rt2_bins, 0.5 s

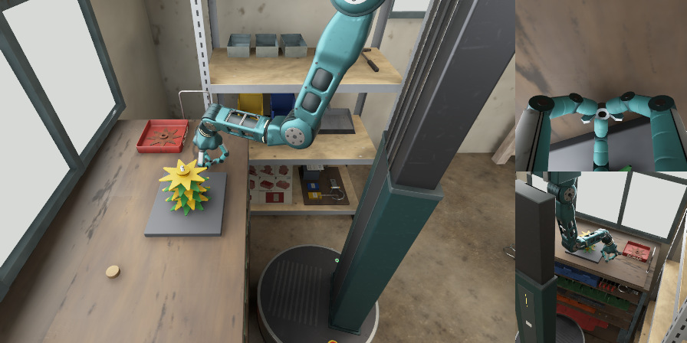R 471 -111 824, 0 0 -100, -78 63 0, 14, tips 0 -14 135, 14 8 136, -14 8 136. Base. Camera 118 628 1518, 17 -72 -67, -97 -23 0

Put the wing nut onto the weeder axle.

0 128 132 212 127 129 126 255 128 131 126 124 126 124 132 126 123 128 128 128
